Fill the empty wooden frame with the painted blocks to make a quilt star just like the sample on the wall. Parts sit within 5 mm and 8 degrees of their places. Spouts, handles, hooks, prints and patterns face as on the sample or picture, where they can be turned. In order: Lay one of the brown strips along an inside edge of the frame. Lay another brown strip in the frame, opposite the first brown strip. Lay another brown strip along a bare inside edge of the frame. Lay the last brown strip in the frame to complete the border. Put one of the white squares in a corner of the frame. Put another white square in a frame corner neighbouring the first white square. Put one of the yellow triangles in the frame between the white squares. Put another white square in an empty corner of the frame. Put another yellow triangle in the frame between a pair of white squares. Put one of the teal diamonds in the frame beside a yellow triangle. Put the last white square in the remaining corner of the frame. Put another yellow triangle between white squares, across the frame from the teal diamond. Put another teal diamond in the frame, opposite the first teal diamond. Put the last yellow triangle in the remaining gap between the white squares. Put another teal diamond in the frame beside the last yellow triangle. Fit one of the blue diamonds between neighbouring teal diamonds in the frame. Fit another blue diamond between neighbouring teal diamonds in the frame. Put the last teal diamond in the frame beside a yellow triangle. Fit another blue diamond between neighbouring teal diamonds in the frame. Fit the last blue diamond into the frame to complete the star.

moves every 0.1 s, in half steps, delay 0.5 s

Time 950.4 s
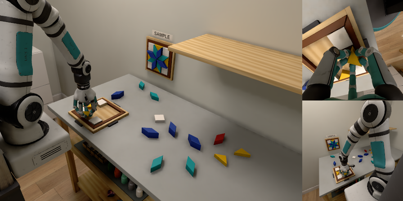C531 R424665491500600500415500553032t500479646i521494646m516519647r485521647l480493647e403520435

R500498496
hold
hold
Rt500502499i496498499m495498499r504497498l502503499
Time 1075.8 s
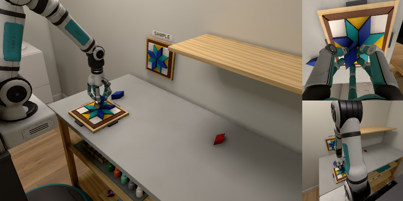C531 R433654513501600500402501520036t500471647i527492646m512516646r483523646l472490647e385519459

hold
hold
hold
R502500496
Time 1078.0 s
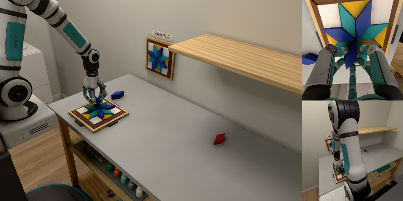C531 R429660514501600500402501519036t500471647i527491646m512516646r483523646l472491647e387520463

hold
hold
hold
Rt500502499i499499500m499499500r500499500l503502499
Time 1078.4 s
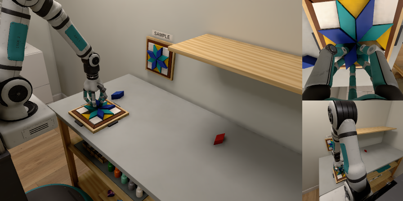C531 R429664514501600500402501519036t500471647i527491646m512516646r483523646l472491647e389521465

Rt500501500i499500500m500499500r500499500l501500500
Rt500499500i501500500m500501500r499500500l499500500
Rt500499500m500501500r499501500
Rt500499500i501499500m501501500l499500500
Rt500498500i502499500m501501500r498501500l499500500
Rt500497500i503498500m502502500r498502500l497499500
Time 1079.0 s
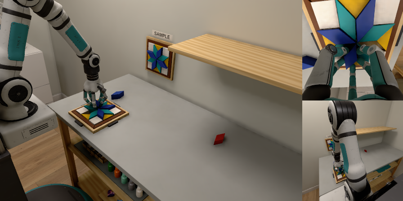C531 R429664514501600500402501519036t500471647i527491646m512516646r484524646l472491647e389522465

Rm502503500
Rt500499500i501499500m504506500l499500500
Rm505508500
R502490500l501500499
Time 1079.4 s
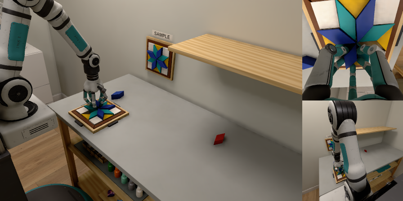C531 R429664514501600500402501519039t500469647i528491646m513517647r483525646l470490647e389522465

R504476502500502500500m503504500
R515472517500512500500t500498499i503499500m503504500r499502500l498499499
R532478541500526500500
R545488560500534502500t500498500l498500500
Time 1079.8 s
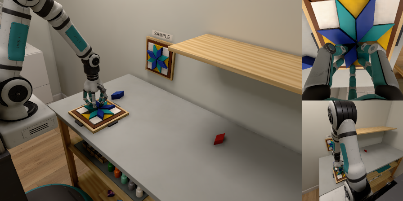C531 R429664514501600500402501519045t500467647i531490646m515521646r481526646l468489647e389521465

R551494566500536502500
R551498566502538500500
R549498566502538500500
R549498566500538500500
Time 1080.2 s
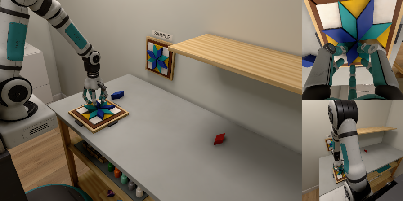C531 R431661516501600500403501523050t500467647i531490646m519526646r481527646l469490646e389521464

R549498566500538500500
R547500560502536498500
R538500550502530498500
R527504535502520500500
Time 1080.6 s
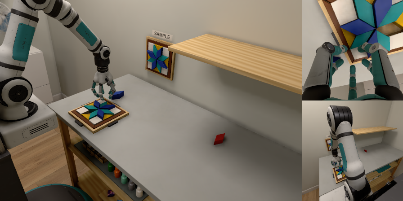C531 R441659530500600500412500547054t500465647i533489646m520528646r480528646l467489646e395526473

R515510517500512500500
R506510504
hold
hold
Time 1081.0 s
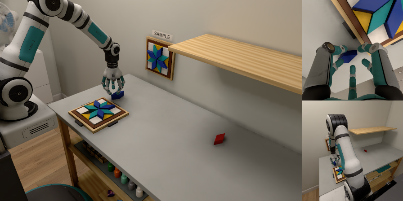C531 R452659546500600500431500572054t500465647i533489646m521528646r480528646l467489646e403534484

R500498498
hold
hold
hold
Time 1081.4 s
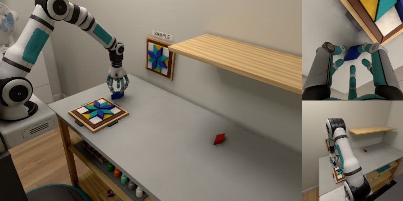C531 R455661550500600499436501577054t500465647i533489646m521528646r480528646l467489646e405536486

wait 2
R500512496
R502524496
R502528496
R502522496502500500500
R500512496
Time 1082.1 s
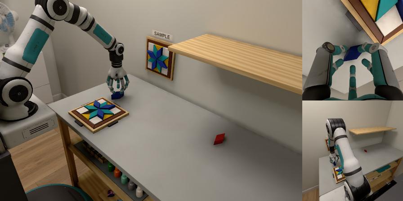C531 R455661550500600500436501577054t500465647i533489646m521528646r480528646l467489646e405537486

hold
R500498498
Rt500504500i497501500m498497500r501498500l502501500
Rt500505500i496501500m497496500r502497500l504501500
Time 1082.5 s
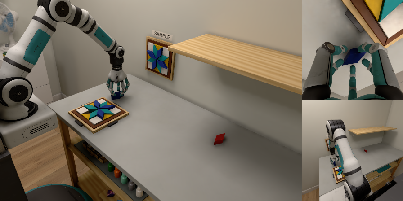C531 R455667549500600500436500577054t500465647i533489646m521528646r480528646l467489646e407539488

Rt500505500r502497500
Rt500505500i496501500m497496500r502497500l504501500
Rt500505500i496502500m497496500r502496500l504501500
Rt500505500i496502500m497496500r502496500l504501500
Rt500505500i501500500m500499500r499500500l499500500
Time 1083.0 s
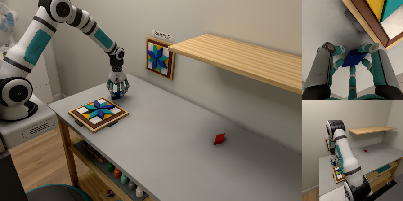C531 R455668549500600500436500577050t500468647i532490646m519527647r481527646l468490646e407539488

Rt500505500i501500500m500500499r500501500l499500500
Rt500505500
Rt500505500
Rt500505500
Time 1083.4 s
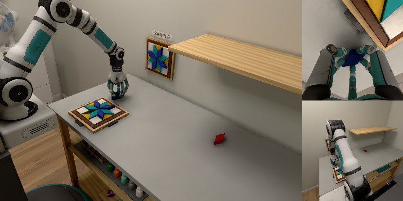C531 R455667549500600500436500577041t500474647i528490647m517523647r482524647l472490647e407539488

Rt500501500i499501500r501499500l501501500
Rt500503498i495502498m497495498r503495498l505502498
Rt500502498
R500490498t500504498i495502498m496494498r504494498l505502498
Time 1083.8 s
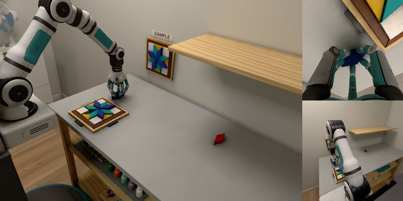C531 R455667549500600500436500577038t500479647i529490647m517524646r482525647l471490647e407539488

R500474498l503502499
R494454488500502500500
R485438471500504502500m497496498r503495498
R472440447500508500500
R457460424500510500500i498503500
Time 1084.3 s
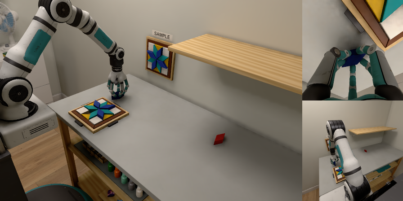C531 R455667549500600500436500577036t500481646i527491646m517523646r483525647l473491646e407539488

R448482408500512500500
R446494404500514502500
R444498404500514502500
R444498402498514500500
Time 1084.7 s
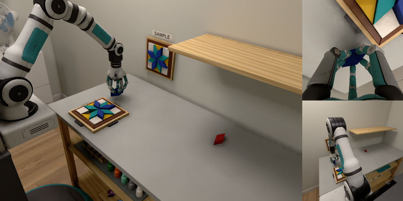C531 R453657546500600500438500578036t500481646i526490646m516523646r483525647l473491646e401531480

R446498404498514500500
R446498408500514500500i498503499l502503500
R453500418500512502500
R461500430498510502500
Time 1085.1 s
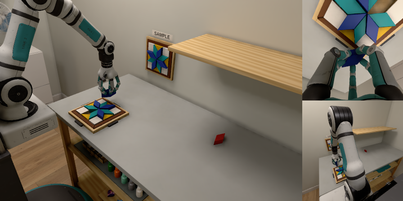C531 R442654527500600501446499584036t500481646i526491647m516524646r483525647l473491646e392522466

R472504451498506500500
R485508473
R496508490
hold
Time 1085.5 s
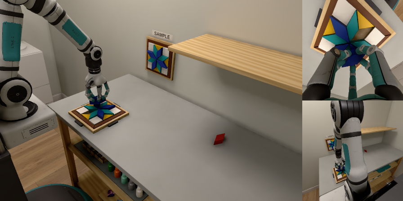C531 R430654507500600501455499589036t500481646i526491647m516524646r483525647l473491646e381517453

hold
R500500498t500503499m498495498r503494498l502503499
hold
hold
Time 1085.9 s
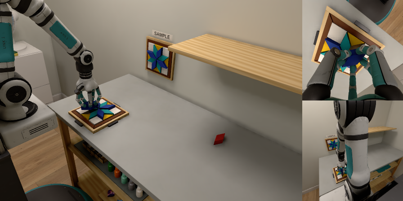C531 R425655498501600501458500591036t500481646i526491647m516524646r483525647l473491647e378517449

hold
hold
hold
R498500498500502500500
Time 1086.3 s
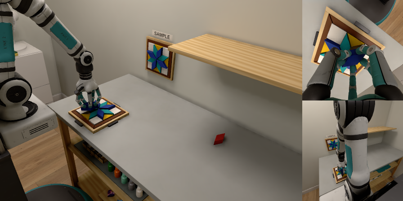C531 R425656498500600500458500591036t500481647i526491647m516524646r483525647l473491647e378517450

R498504500
R496504500
R498504500
R498504498
R500506498
R500510498
R500516498500502500500
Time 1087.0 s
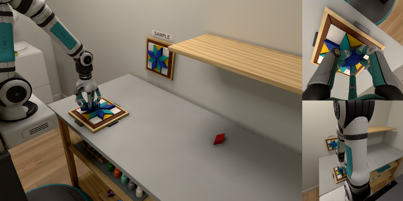C531 R425656498500600500459500591036t500481647i526491647m517523646r483525647l473491647e379517450

R500518498
R500518500
R500518498
R500516498
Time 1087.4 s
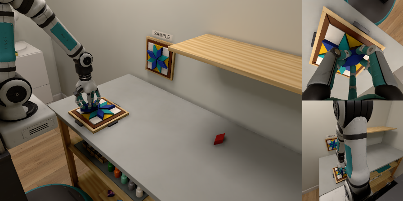C531 R424658499500600500459500591036t500481647i526491647m517523646r483525647l473491647e380517451

R502510498
R502506498
hold
hold
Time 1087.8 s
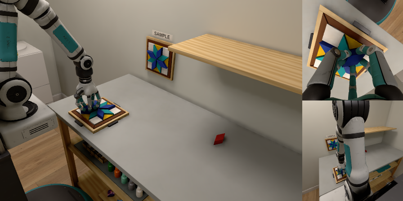C531 R424662499500600500459500591036t500481647i526491647m517523646r483525647l473491647e383518455

hold
Rt500501499i499502499m499498499r502497498l501502499
Rt500499500i499500500m500499500r500499500l501500500
Ri501500500m500501500r500501500l499500500
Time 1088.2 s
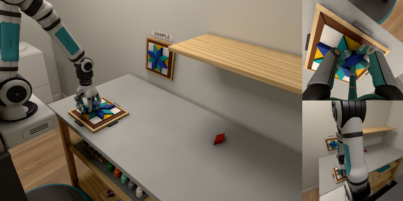C531 R424664498500600500459500591036t500481647i526491647m517523646r483525647l473491647e384518456

Rt500499500i501500500m500501500r499501500
Rt500499500i502500500m501501500l498500500
Rt500498500i502500500m501501500r499501500
Rt500497500i503499500m502502500r498502500l497499500
Rt500496500r499501500
Rt500494500i501500500m501500500l499500500
Rt500495500i499501500m500499500r501498500l501501500
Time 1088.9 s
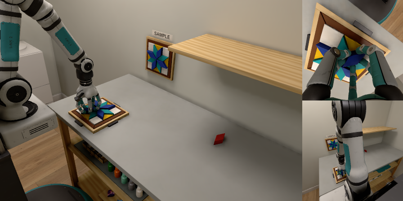C531 R425664499500600500459500591039t500480647i527490647m517525647r482526647l472491647e384518456

R500492498i498501500m499498500l502501500
R500480498i497501500m498498500r502497500l503501500
R500460498t500495500i502499500m501502500r499501500l498499500
R502438500t500492500i506498500m504505500r496505500l494498500
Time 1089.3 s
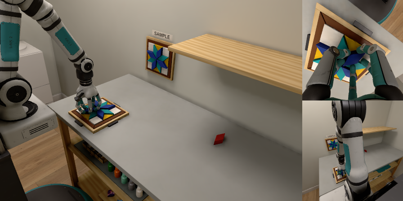C531 R425664499500600500459500591044t500476647i530490647m519527647r480528647l470490647e384518456

R506424502t500489500i510497500m506508500r494508500l490497500
R512420505t500489500i511497500m507509500r493509500l489496500
R518428507t500489500i511496500m507510500r493510500l489496500
R520440509t500491500i509497500m506507500l491497500
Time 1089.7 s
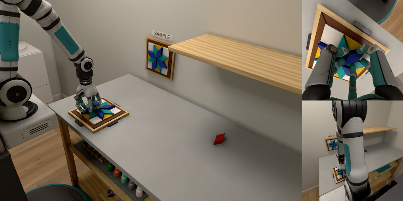C531 R424661498500600500459500591044t500472647i528491647m518525647r482526647l472491647e381517453

R518456507m503504500
R512472505r499501500
R508484504
hold
